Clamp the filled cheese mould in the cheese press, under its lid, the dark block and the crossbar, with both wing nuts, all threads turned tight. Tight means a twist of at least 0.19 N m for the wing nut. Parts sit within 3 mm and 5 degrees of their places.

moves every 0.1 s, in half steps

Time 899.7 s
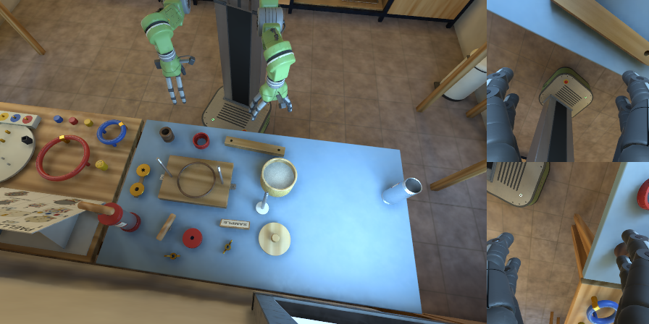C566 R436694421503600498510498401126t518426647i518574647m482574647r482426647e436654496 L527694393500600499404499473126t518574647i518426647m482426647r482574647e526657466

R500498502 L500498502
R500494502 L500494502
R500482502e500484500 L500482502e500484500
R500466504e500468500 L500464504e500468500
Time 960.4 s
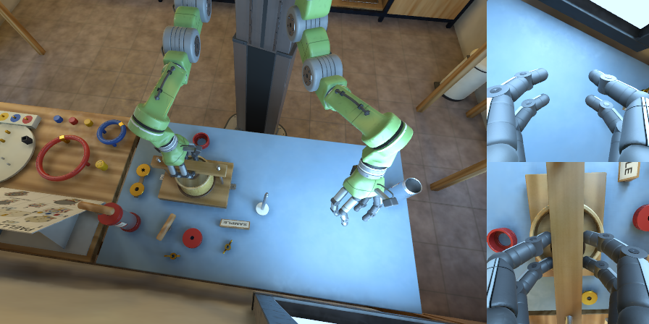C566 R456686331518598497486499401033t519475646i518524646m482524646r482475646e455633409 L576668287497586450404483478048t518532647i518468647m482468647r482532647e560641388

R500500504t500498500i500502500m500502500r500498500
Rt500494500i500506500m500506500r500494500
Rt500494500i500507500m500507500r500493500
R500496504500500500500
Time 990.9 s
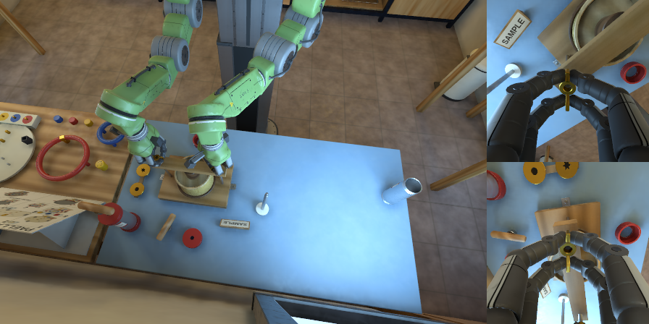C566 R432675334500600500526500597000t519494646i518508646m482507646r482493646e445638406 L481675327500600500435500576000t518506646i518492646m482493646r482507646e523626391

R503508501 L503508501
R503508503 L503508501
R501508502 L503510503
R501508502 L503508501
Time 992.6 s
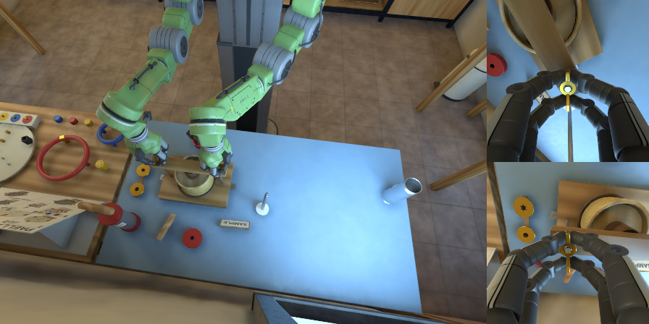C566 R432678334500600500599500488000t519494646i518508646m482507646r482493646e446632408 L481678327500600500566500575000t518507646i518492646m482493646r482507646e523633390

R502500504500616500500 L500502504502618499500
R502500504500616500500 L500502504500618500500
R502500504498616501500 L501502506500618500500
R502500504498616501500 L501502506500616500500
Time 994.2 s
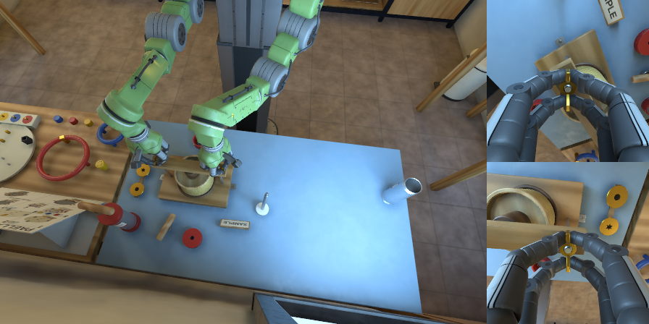C566 R432678334500600500400500504000t519494646i518508646m482507646r482493646e446623410 L481678327500600500438499422000t518507646i518492646m482493646r482507646e521644388

R502500504503502501500
hold
hold
hold
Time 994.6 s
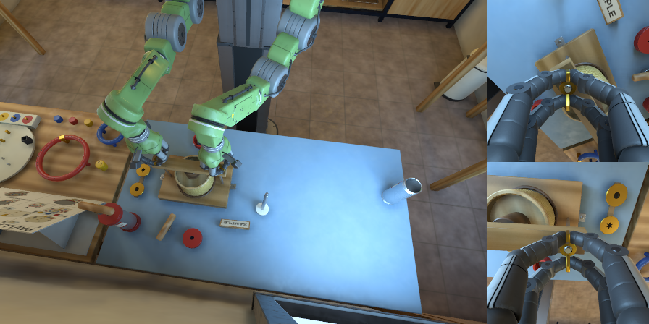C566 R432678334500600500400500505000t519494646i518508646m482507646r482493646e446623410 L481678327499600499437499422000t518507646i518492646m482493646r482507646e521644388

R502502504t500515492i500478489m500478488r500522488e497508495 L505504502t500487493i500521489m500522488r500478488
Rt499500500i500499500m500499500r500501500e499512494 Lt500499500i500501500m500501500r500499500
Rt500499500i500501500m500501500r500499500 Lt500501500i500499500m500499500r500501500e499496498
Rt500499500i500501500m500501500r500499500e497510495 L503504503t500501500i500499500m500499500r500501500
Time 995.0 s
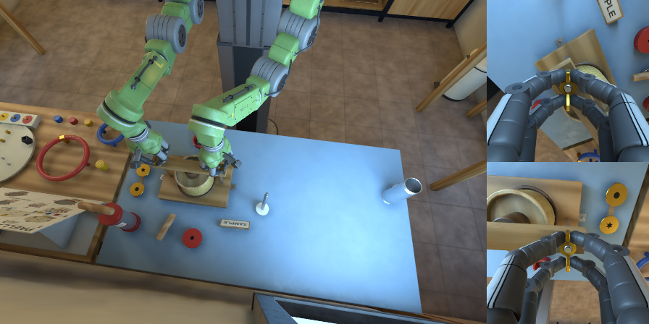C566 R432678334500600500400500505002t518491647i518510647m482509647r482491647e446624410 L481678327499600499437499422002t518509647i518490646m482491646r482510647e521644388

R503500501t500499499i500501499m500501499r500499499 Lt500502499i500499499m500499499r500501499e501492502
R503498501500500500500t500498499i500502499m500502499r500498499e498514496 L503500503t500502500i500498500m500498500r500502500
R503492501t500491500i500509500m500509500r500491500e498512496 L503494503t500509500i500491500m500490500r500508500
R502496504t500486500i500514500m500514500r500486500e498516496 L504494505t500513500i500487500m500485500r500513500e499492498
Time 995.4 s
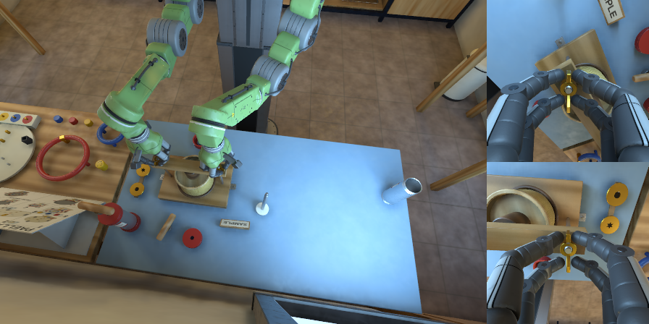C566 R432678334500600500400500505013t519486646i518514646m482514646r482486646e446627409 L481678327500600500437500422013t518515646i518486646m482486646r482514646e522643388

R501492502t500489501i500511501m500512501r500489501e499508494 L502492504t500511500i500489500m500488500r500511500e499486498
R501494502i500506500m500507500 L502494504
R502496504
L503498501
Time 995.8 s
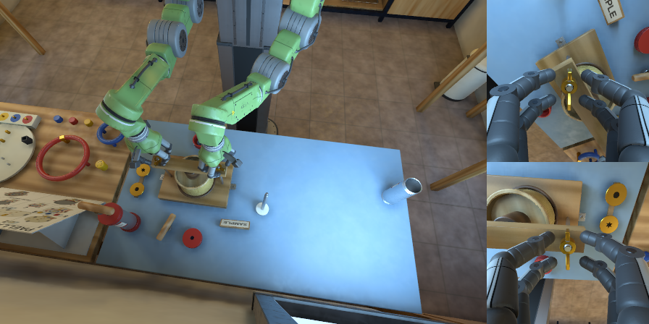C566 R432677334500600500400500505029t519477647i518523647m482523646r482477647e446628409 L481678328500600500437499422030t518523646i518477646m482477646r482523646e522641389

R503498501
hold
hold
Lt500513500i500489500m500489500
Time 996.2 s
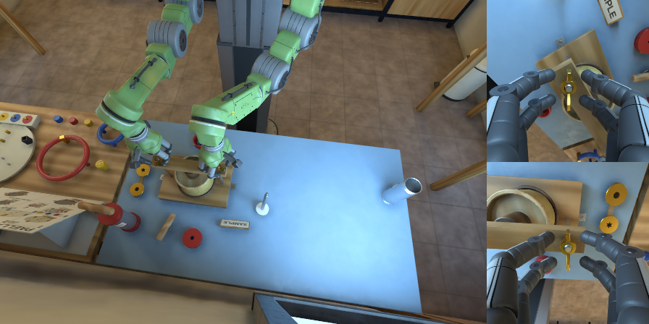C566 R432677334500600501400500505030t519477647i518523647m482523646r482477647e446627409 L481678327500600500438499422030t518523646i518477646m482477646r482523646e522641388

Lt500527501i500485501m500485501
Lt500522501i500485501m500485501
Lt500522499i500485500m500485500
Lt500518498
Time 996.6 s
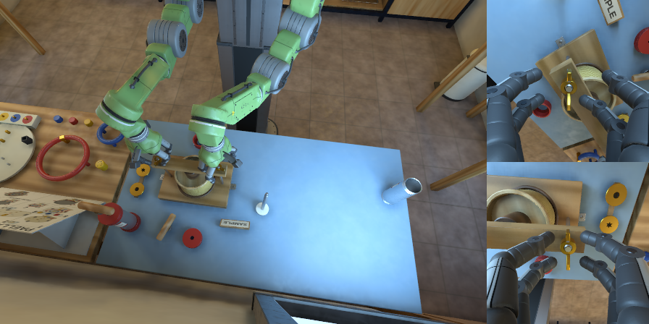C566 R432677334500600500400500505030t519477647i518523647m482523646r482477647e446627409 L481678327500600500438499422072t518549647i518461647m482461647r482523646e522641388

Lt500516498
Lt500511499
Lt500508499
Lt500507499i500499500
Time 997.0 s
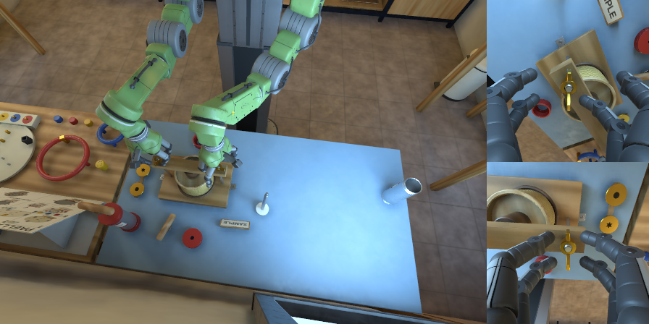C566 R432677334500600500400500505030t519477647i518523647m482523646r482477647e446627409 L481678327500600500438499422096t518567645i518455647m482455647r482523646e522641388

Lt500507499
Lt500507499
Lt500506499
Rt500488500i500510500r500490500 Lt500506499
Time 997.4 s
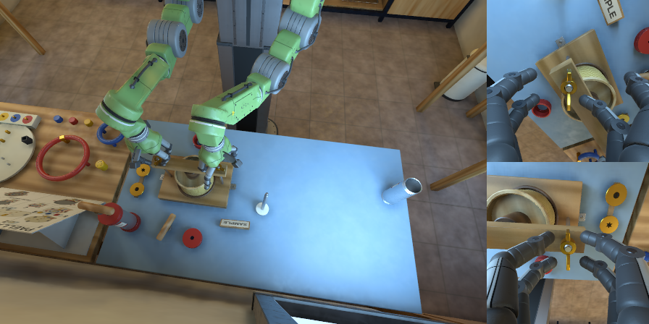C566 R432677334500600500400500505030t519477647i518523647m482523646r482477647e446627409 L481678327500600500438499422105t518576644i518454647m482454647r482523646e522641388

Rt500479500i500517502r500486501 Lt500506498
Rt500479500i500517502r500486501 Lt500507498
Ri500517501r500486500 Lt500507498
Ri500517499r500488499 Lt500506498
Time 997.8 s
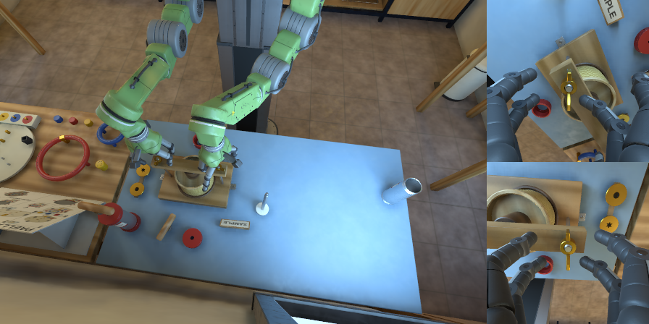C566 R432677334500600500400500505072t519455647i518543649m482523646r482461647e446627409 L481678327500600500438499422114t518585641i518454647m482454647r482523646e522641388

Ri500518498 Lt500507496
Ri500518497 Lt500509495
Ri500517497
Ri500515497 Lt500505497
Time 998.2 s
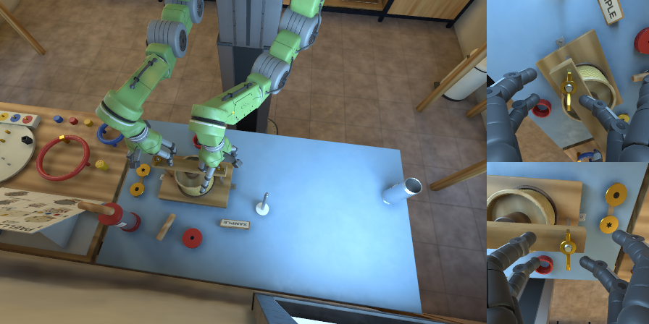C566 R432677334500600500400500505094t519454647i518564646m482523646r482454647e446627409 L481678327500600500438499422124t518594636i518454647m482454647r482523646e522641388

Ri500511497 Lt500501499
Ri500509498
Ri500507498
Ri500506499
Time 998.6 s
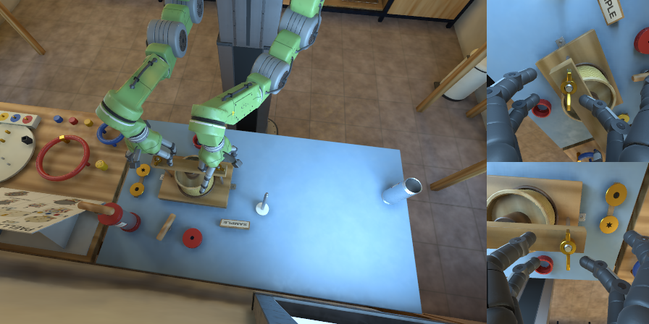C566 R432677334500600500400500505105t519454647i518575643m482523646r482454647e446627409 L481678327500600500438499422124t518595636i518454647m482454647r482523646e522641388

R503498503i500505499 L502496504
R513496505i500505499 L503492512
R524492509i500505499e508506503 L505488524e502500504
R536494512i500505498e511514506 L510490535
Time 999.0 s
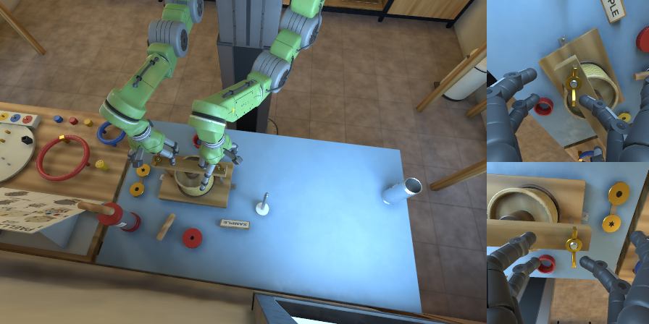C566 R434676335500600500400500505112t519454647i518582642m482523646r482454647e447628410 L482676330500600500438499422124t518595636i518454647m482454647r482523646e522641390

R546496509i500505498 L519496542
R548498493i500505498 L536498536
R546500476i500504498e511502471 L548500524
R528498456i500504498 L554500497
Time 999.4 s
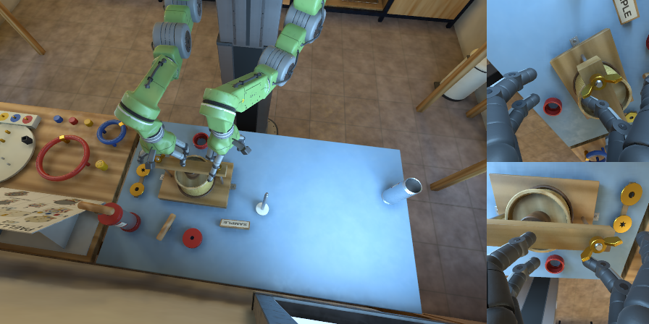C566 R443676333500600501400500505117t519454647i518587639m482527647r482454647e449629409 L488676336499600499437499422124t518595636i518454647m482454647r482527647e527642396

R506498446i500504498 L551502472
R480498447 L532502450
R460500461i500503499 L511502442501500497500
R446502483 L486500445
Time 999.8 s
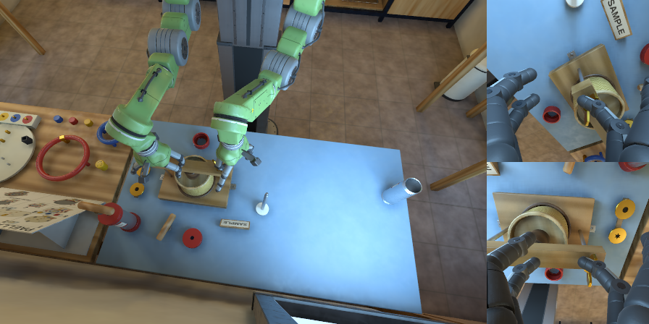C566 R438676323500600501400500506121t519454647i518592637m482520645r482454647e448627399 L494676327500600500437500422124t518595636i518454647m482454647r482520645e528641391

R444502508 L465500457r500502501
R456502534 L449500484
R471500553 L444498513
R500498562e504522547 L454496539
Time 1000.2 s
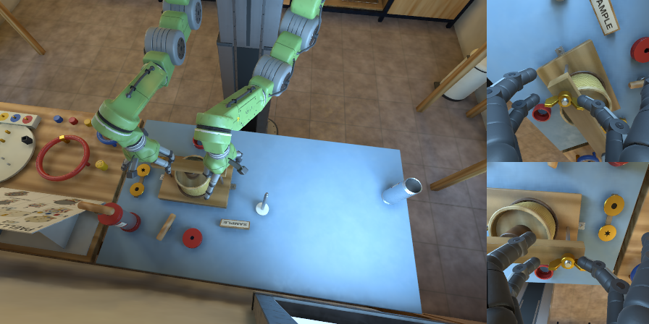C566 R431677329500600500400500505122t519454647i518592637m482521646r482454647e445628403 L484677323501600500437501422124t518595635i518454647m482454647r482521646e523639386

R523496560 L472494555t500501500
R545498541 L498498563
R557500518 L522500556
R559500490 L542500538t500499500
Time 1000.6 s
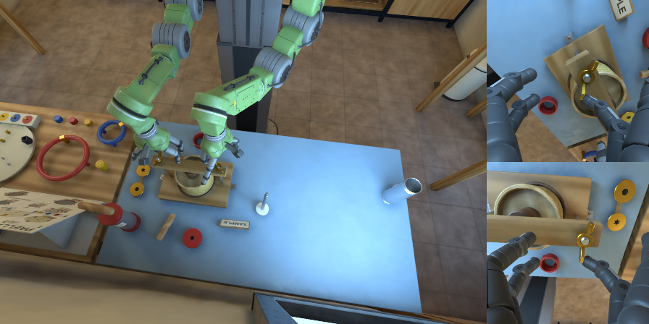C566 R439676336500600500400500505122t519454647i518592637m482526647r482454647e448631411 L484676335500600499437499422125t518595635i518454647m482454647r482526647e524641394

R549500468 L554500517
R526500451 L555502490
R501500445 L547500467
R476498452 L527500450
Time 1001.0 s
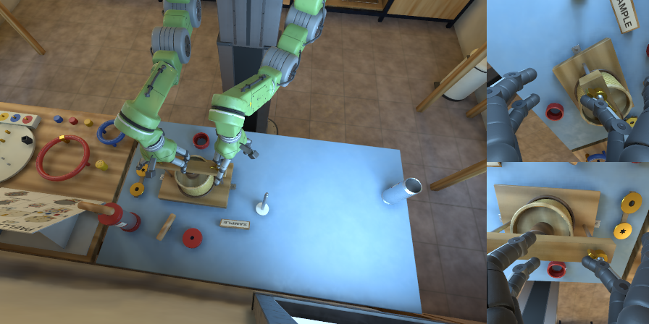C566 R442677327500600501400500506122t519454647i518592637m482525647r482454647e449628403 L493676332500600500437500422124t518595635i518454647m482454647r482525647e529642395

R457498465 L506500442
R446500488 L485502448
R446502512 L463502462t500501500
R458502537 L448500489
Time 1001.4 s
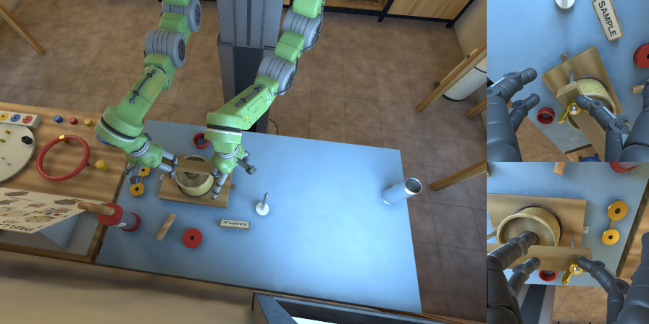C566 R433677324500600501400500505122t519454647i518592637m482519645r482454647e445627399 L489677322500600501437501422125t518596635i518454647m482454647r482520646e525640387

R476500553 L445498514
R503500560e506520546 L457496542t500499501
R526498556 L474494558
R549498539 L502496563
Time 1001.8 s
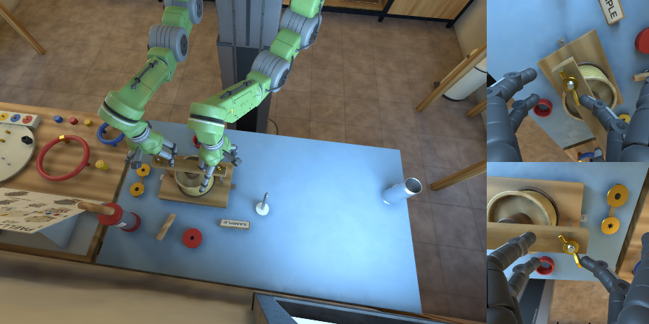C566 R434677335500600500400500505122t519454647i518592637m482525647r482454647e446631409 L481677330500600500438500422125t518595636i518454647m482454647r482524647e522640389

R560498514 L525500554t500499500
R558500487 L546500534
R545500464 L556502512
R520500449 L554502484
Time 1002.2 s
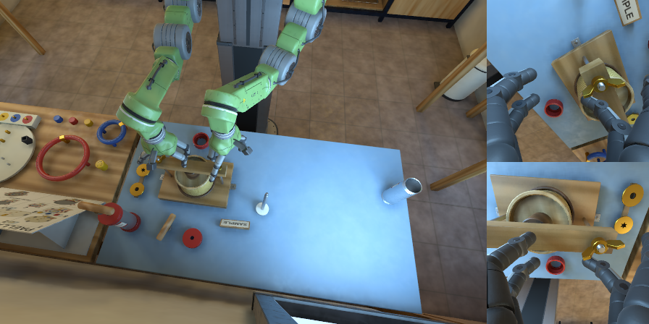C566 R443677332500600501400500505122t519454647i518592637m482527647r482454647e449630408 L490677336500600499437499422124t518594636i518454647m482454647r482526647e528642397

R496498444 L545500464t500501499
R472498453 L525500449
R454498468 L503500444
R446502492 L479502450
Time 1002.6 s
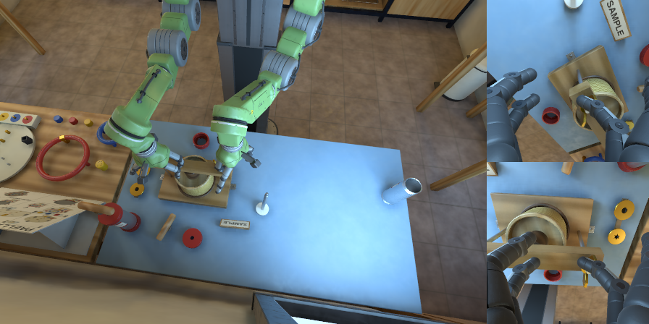C566 R437677323500600501400500506122t519454647i518592637m482520645r482454647e447627399 L493677326500600500437500422124t518595635i518454647m482454647r482519646e528641391

R448502515 L457500465
R461502540 L446500492
R478500557 L445498519
R506498561e508522547 L459496545
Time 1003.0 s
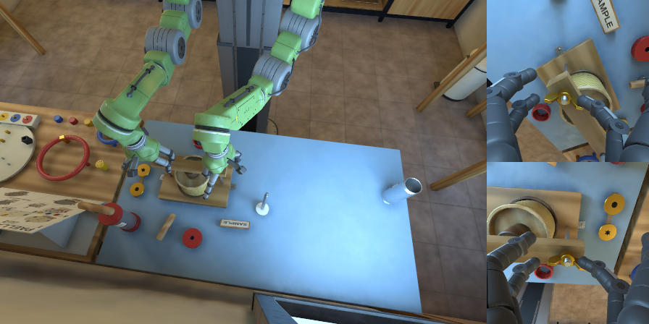C566 R431677329500600500400500505122t519454647i518592637m482520646r482454647e445629404 L484678323501600501438501422125t518595635i518454647m482454647r482521646e522639386

R530498555 L479494560
R549498535 L504498562
R555500514 L525500550
R549500493 L537502532
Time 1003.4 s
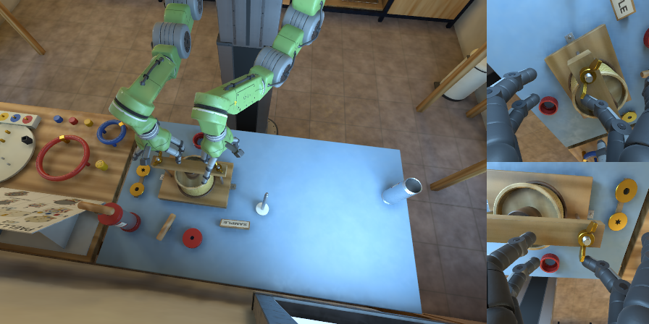C566 R439677336500600500400500505122t519454647i518592637m482526647r482454647e448631411 L484677335500600499437499422124t518595635i518454647m482454647r482526647e524641394

R540502477 L542504514
R527502472 L536504501
R514502474 L532504494
R505500478 L526502490
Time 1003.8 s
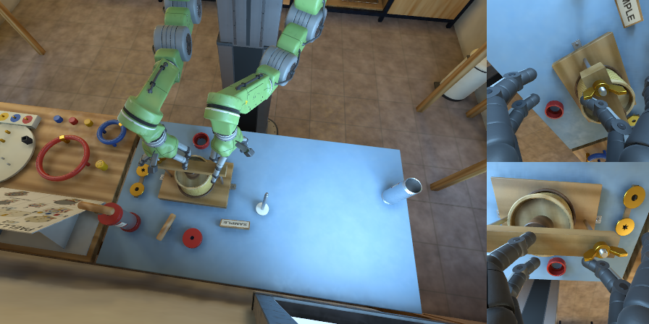C566 R443678331500600501400500506122t519454647i518592637m482526647r482454647e450630407 L490678335500600500437500422124t518595635i518454647m482454647r482525647e528642397

R502500479 L522500490
R501498478 L520500486
R501498478 L520502482
R502498477 L519502478
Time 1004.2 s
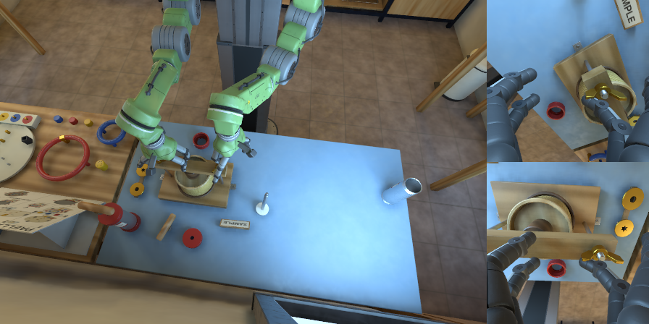C566 R442678330500600501400500507122t519454647i518592637m482522646r482454647e449629404 L491678335500600500436500423124t518595635i518454647m482454647r482526647e529642396

R502498475 L517502479
hold
L514504483
hold
hold
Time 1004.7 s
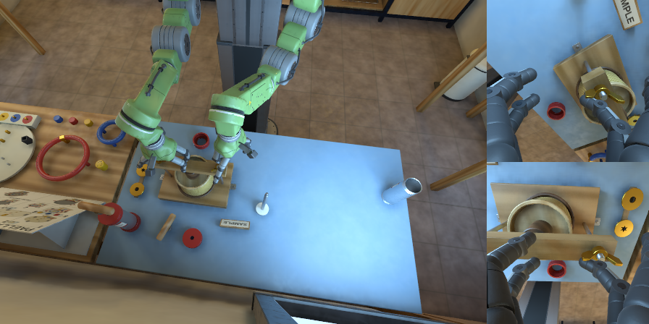C566 R442678330500600501400500508122t519454647i518592637m482522646r482454647e449629403 L492677335499600500436500423124t518595635i518454647m482454647r482524647e529642395

L515504480
R503498479 L516504477
L517504475
Re497500495 L519504474e503492497
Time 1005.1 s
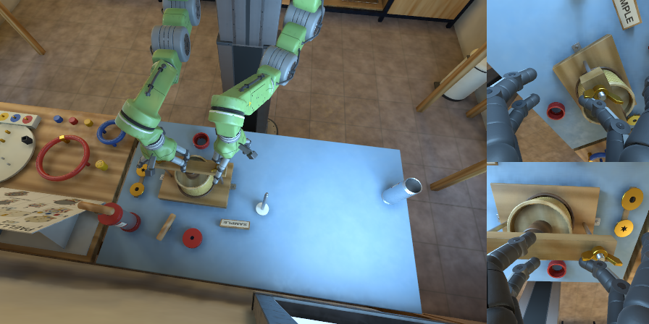C566 R442678330500600501400500508122t519454647i518592637m482522646r482454647e449629403 L491677334499600500435499424125t518595635i518454647m482454647r482522646e529642394

hold
hold
hold
R506498480t500498499i500479509m500525501r500498500 L521502479t500483510i500498500m500498500r500525501
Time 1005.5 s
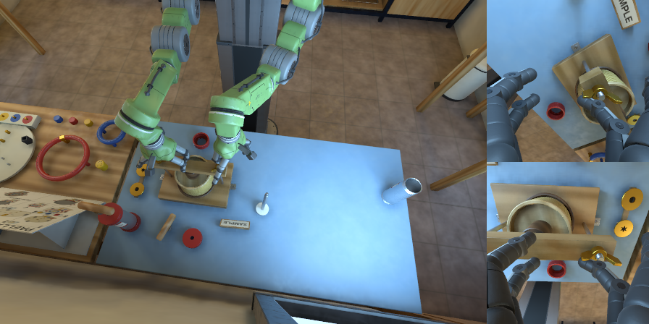C566 R442678330500600501400500508122t519454647i518592637m482521646r482454647e449629402 L491677334499600500435499424125t518595635i518454647m482454647r482521646e529642394

R507496481i500474509m500527501 L519500480t500470512r500527500
R506490484t500498500i500474507 L518496483t500467510i500498500m500498500
R500478487i500483502 L516488482t500474503
R493460490i500487500 L514472483t500480500
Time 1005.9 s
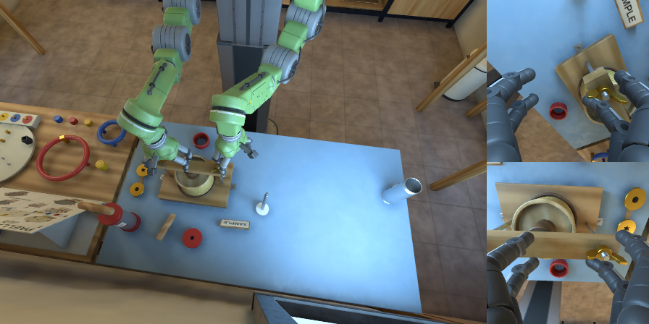C566 R444677330501600501400500507096t519452647i518564646m482533647r482452647e450629403 L492677335500600501435500424092t518560647i518453647m482453647r482528646e529641395

R487446491496496502500i500488500 L515456484496490500500r500521500
R480446496486496502500i500488500 L525442493485490507500r500523500
R478450506475498503500t500503500i500498501m500497500r500505500 L540444506475492514500r500524499
R482458513475498503500t500501500i500498500m500501500r500499500 L544454533466496522500r500507499
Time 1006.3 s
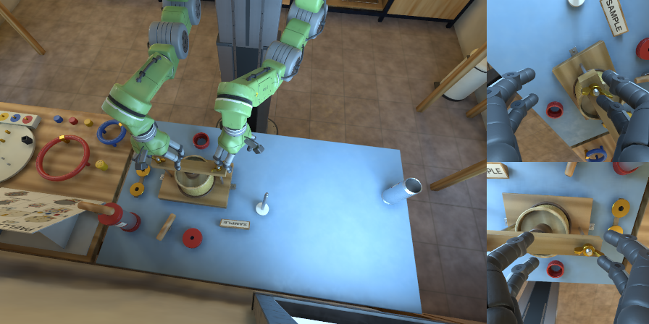C566 R440668327500600494400500506084t519452647i518551646m482547647r482452647e449626407 L495670333497600496437495423080t518549646i518452647m482453647r482547647e533639400

R486470517481498502500i500498500m500499500r500501500 L544456548459498525500r500499500
R488486512t500499500i500496500m500503500r500498500 L541462547458498524500r500495500
Ri500497500e497518495 L536472536465498520500e552520595
Re499518489 L525484521475500514500r500498500e545492583
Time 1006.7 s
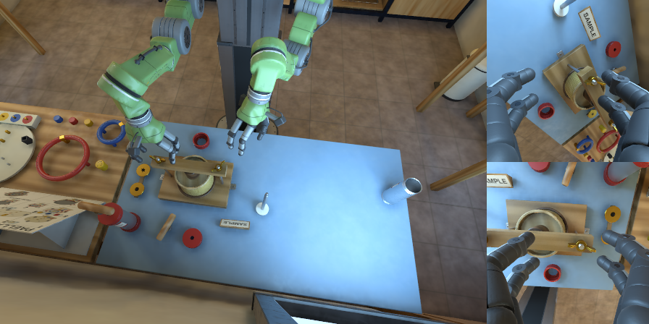C566 R438662330499599483400500505081t519452647i518549647m482547647r482453647e448628411 L504661342479592466442461429080t518548646i518452647m482453647r482549646e543650417

R500502496r500499500 L519490507484500508500
L509494505
hold
hold
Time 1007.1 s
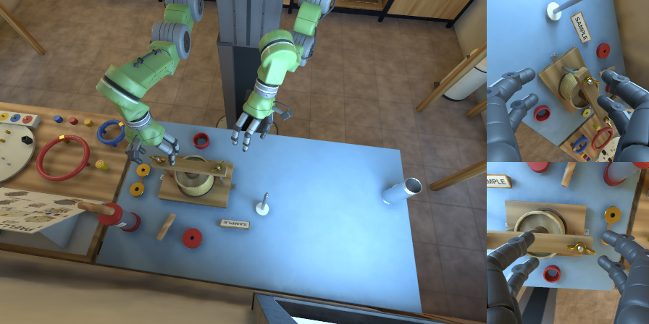C566 R437663329499599484400500505080t519452647i518549647m482548647r482452647e448630410 L506659342476588459443453432080t518548646i518452647m482452647r482548646e547649424

L500500504
hold
hold
R499500503
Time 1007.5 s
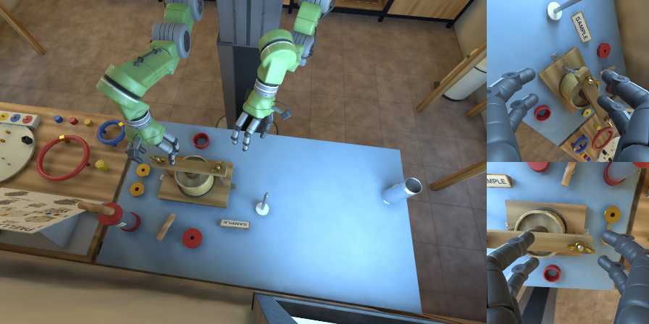C566 R437663329499599483400500505080t519452647i518549647m482548647r482452647e448630410 L506659342476588460443454432080t518548646i518452647m482452647r482548646e547649424

L498500501
L499500503
hold
hold
